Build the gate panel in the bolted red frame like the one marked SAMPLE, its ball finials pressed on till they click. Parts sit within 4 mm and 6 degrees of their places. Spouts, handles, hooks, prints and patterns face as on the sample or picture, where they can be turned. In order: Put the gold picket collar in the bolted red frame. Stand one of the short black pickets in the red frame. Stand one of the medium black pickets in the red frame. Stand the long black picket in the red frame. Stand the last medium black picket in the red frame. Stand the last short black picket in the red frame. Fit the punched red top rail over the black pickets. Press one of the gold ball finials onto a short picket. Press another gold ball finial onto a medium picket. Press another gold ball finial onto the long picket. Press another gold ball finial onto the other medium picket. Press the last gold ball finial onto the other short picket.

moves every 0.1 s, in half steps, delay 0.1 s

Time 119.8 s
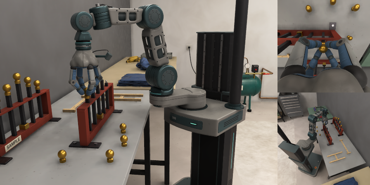C515 R446560494499600499420499440021t500478655i519500657m500518656r479500656e510492529

hold
R499526499t500513494i478500488m500479488r520500489
R499516499t500499500i499500500m500499500r499500500
R499508499t500498500i502500500m500502500r498500500
R500502500t500497500i504500500m500504500r496500500
Rt500490500i514500500m500514500r490500500
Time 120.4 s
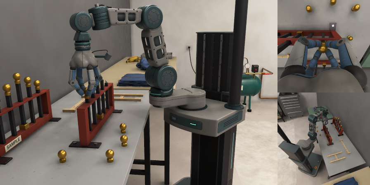C515 R446561494500600500420500440025t500475656i521500657m500520657r477500656e509492528

Rt500485501i516500500m500516501r486500501
Rt500491501i512500500r490500501
Ri505500500
R500496500t500501501
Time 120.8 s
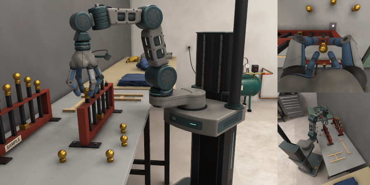C515 R446560494500600500420500440053t500463657i535500657m500535657r465500657e509492528

R500484500
R500466500
R500444497
R499432493500498500500
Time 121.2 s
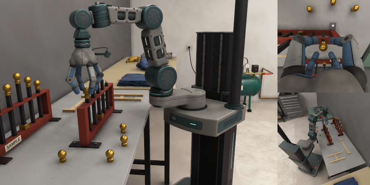C515 R446557494500600500420500440054t500463658i537500657m500537658r464500657e510492528

R495438480500494500500r499500500
R490456466500490500500
R483486447500486500500
R480516434500482500500
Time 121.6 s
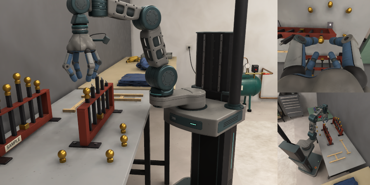C515 R446545491500600500422500438054t500463658i537500657m500537658r463500657e507493525

R474544420500476500500
R472562414500472500500
R469574414500474500500e466534434
R470578418499476501500e468538434
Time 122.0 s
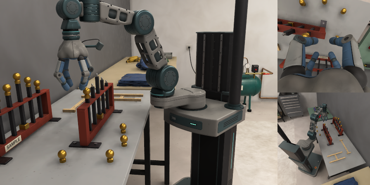C515 R441550477500600500432500427054t500463658i537500657m500537658r463500657e499498515

R472584423499478501500e467544444
R471588428499482501500e464550449
R474596437499488501500e469548455
R481600447500494503500e474544461
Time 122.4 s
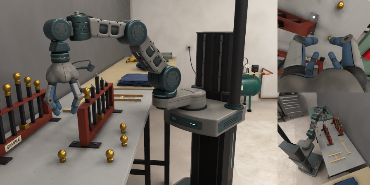C515 R434569458501600500446501416054t500463658i537500657m500537658r463500657e491508502

R486596464
R489586480499500501500
R493564490
R499544496
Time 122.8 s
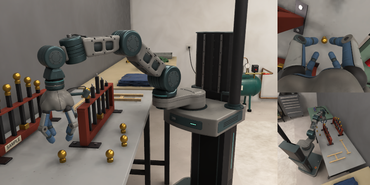C515 R431589450500600501449501414054t500463658i537500657m500537658r463500657e486516495

R500522500
hold
hold
hold
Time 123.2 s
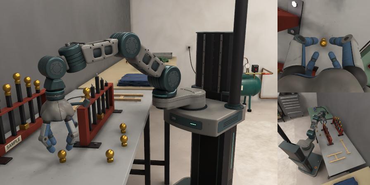C515 R431595449500600500448500414054t500463658i537500657m500537658r463500657e485517495

hold
R500514500t500505500i496500500m500495500r505500500
R499528501500498500500
R499538501t500506500i496500500m500495500
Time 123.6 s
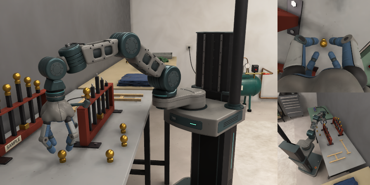C515 R431596449500600500448500414049t500466658i535500657m500535658r465500657e485517495

R499536501t500506500i496500500m500495500r505500500
R500528500t500505500i496500500m500495500
R500518500t500506500i496500500m500495500r505500500
Rt500506500i496500500m500495500r505500500
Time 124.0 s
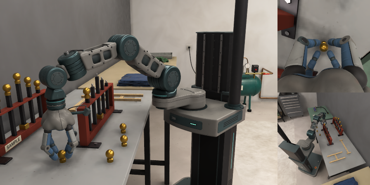C515 R431603449500600500449500414036t500473658i530500657m500529658r470500657e484519494

Rt500506500i496500500m500495500r505500500
Rt500506500i496500500m500495500r505500500
Rt500500499i496500500m500495500r505500500
Rt500499499i496500500m500499500r505500500
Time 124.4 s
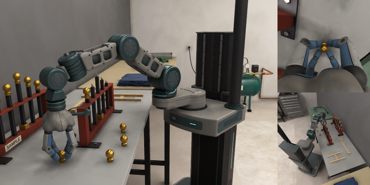C515 R431604449500600500449500414026t500479658i525500657m500524658r476500657e484520494

Ri496500500m500500499r505500500
Rt500501500i499500500m500497499r501500500
Rt500512495i484500492m500481491r516500492
R500498500t500522488i469500481m500466480r531500480
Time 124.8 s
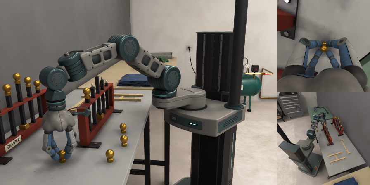C515 R431604449500600500449500414026t500478658i524500658m500523658r479500658e484520494

R500478500t500528482i460500471m500458470r540500470
R501454501t500527483i461500472
R504430507t500526484
R507414516500502500500i462500473r538500472
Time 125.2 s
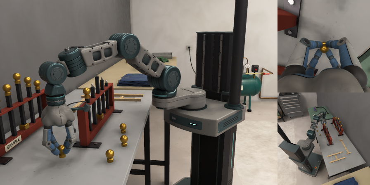C515 R431598450500600500449500414021t500480656i521500656m500521657r481500657e485518495

R509402527500504500500
R513402540500506500500
R515406551500510500500
R519410559500514500500
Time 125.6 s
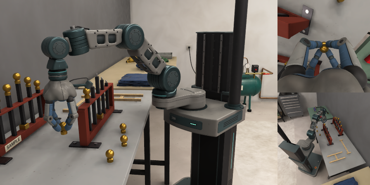C515 R433578456499600500446499416021t500480656i521500656m500521657r481500657e489510500

R522414564501514499500
R523418569501516499500
R524422570501516499500
R527424573501518499500
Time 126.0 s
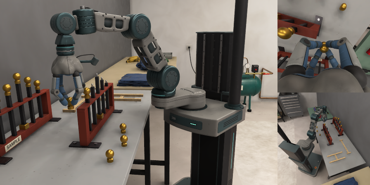C515 R437562468499600500439499421021t500480656i521500656m500521657r481500657e496501510

R527428576501518499500
R528432580501518499500
R533436582501520499500
R538440582500520500500
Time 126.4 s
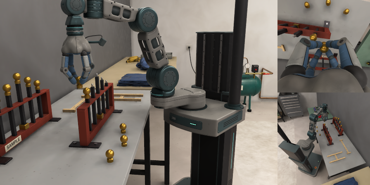C515 R443545486499600500428499431021t500480656i521500656m500521657r481500657e504495520

R540452583500516500500
R538466582501512499500
R526490572501508499500
R515512557501504499500
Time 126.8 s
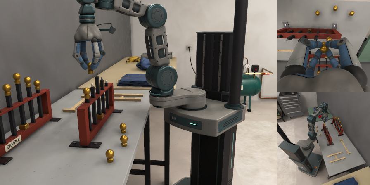C515 R451536503499600500421499439021t500480656i521500656m500521657r481500657e514491530

R499536542
R486548529
R481546518
R486532508
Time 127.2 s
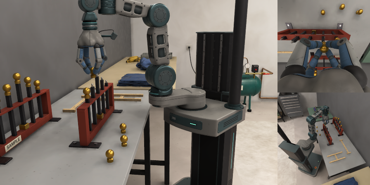C515 R451544511500600500420500440021t500480656i521500656m500521657r481500657e518490535

R491516503
hold
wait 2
R501498499500500500500
hold
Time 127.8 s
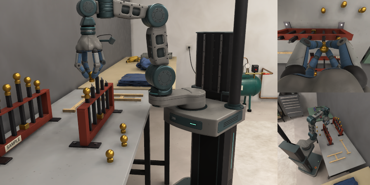C515 R449547511500600500420500440021t500480656i521500656m500521657r481500657e517490535

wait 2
R499502501
R500506503500502500500
R500508503
R501508501
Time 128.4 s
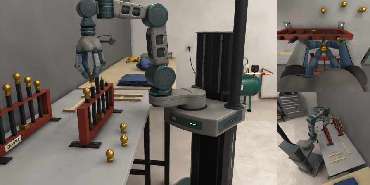C515 R449548512500600500420500440021t500480656i521500656m500521657r481500657e517490536

R500512500t500525485i461500472r538500471
R500516500
hold
R500504500
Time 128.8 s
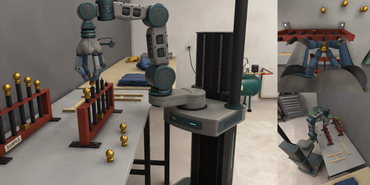C515 R449551512500600500420500441021t500480656i521500656m500521657r481500656e517490536

hold
hold
R501506501
R503514500
R503520500
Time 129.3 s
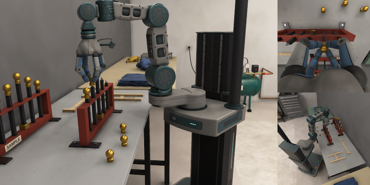C515 R449551512500600500420500441021t500480656i521500656m500521657r481500656e517490536

R500520500
R500526500
R500530500t500526484i462500473m500460471r538500472
R500532500
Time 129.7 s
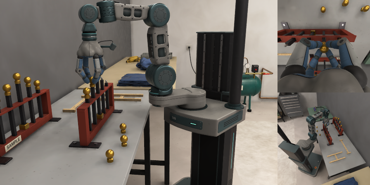C515 R449553512498600499420498441021t500481656i521500656m500520657r481500656e518490536

R499534499
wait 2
R500524500t500514493i479500489m500478488r521500488
R500516500t500500501i500500501m500499500r500500501
R499508499t500498500i502500500m500502500r498500500
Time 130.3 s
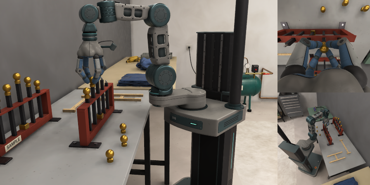C515 R449553512498600499420498441021t500480656i521500656m500521657r481500656e518490536

R500502500t500496500i504500500m500504500r496500500
R500496500t500489500i511500500m500511500r488500500
Rt500485500i515500500m500515500r484500500
Rt500489501i510500501m500511501r488500501
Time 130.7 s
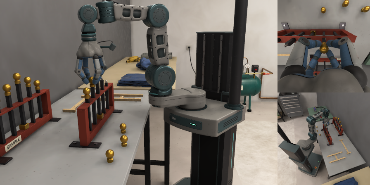C515 R449553512500600500420500441033t500474656i527500656m500526657r475500657e518490536

Rm500506500
R500498500
R500484500
R500468500
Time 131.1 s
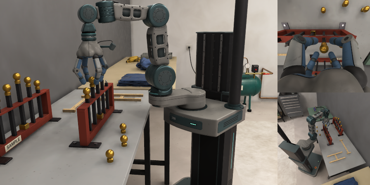C515 R449553512500600500420500441054t500463657i537500657m500537657r464500658e517490536

R501448499
R503434494500498500500
R506436483500496500500
R511450471500494500500
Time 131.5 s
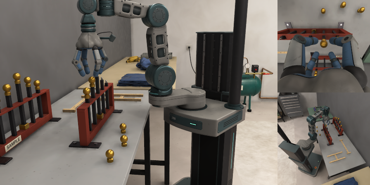C515 R449543511500600500420500440055t500463657i537500657m500537657r464500658e517490535

R520478454501488499500
R528506439501484499500
R531534425500482500500
R533550415500482500500
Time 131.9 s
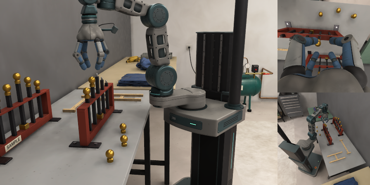C515 R453537502500600500425500434055t500463657i537500657m500537657r464500658e517490532

R534558411500480500500
R534560411500482500500
R534562411499482501500
R534562411499482501500
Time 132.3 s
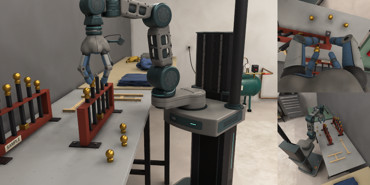C515 R460548484500600500434500425055t500463657i537500657m500537657r464500658e519491525

R530564412500482500500
R527568415500484500500
R525574419499486501500
R524578423499490501500
